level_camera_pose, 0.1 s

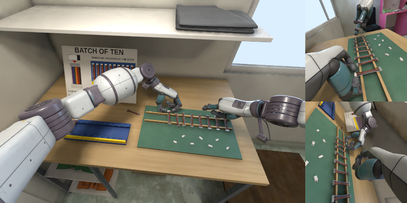R 323 539 441, 10 91 41, -80 -18 57, 0, tips 44 96 117, 40 136 149, 7 50 80. L 91 617 523, 7 93 -36, -100 5 -6, 9, tips 24 -37 133, 26 -79 136, 9 -54 93. Base. Head 0 46. Camera 631, 0 72 70, 100 0 0
R581635360510591541420482557000t500500500i500500500m500500500 L523654381507593464400505494009t500500500i500500500m500500500 B500500500 E500500

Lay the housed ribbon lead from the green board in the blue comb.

L523654381507593464400505494005t500496500i500505500m500500499
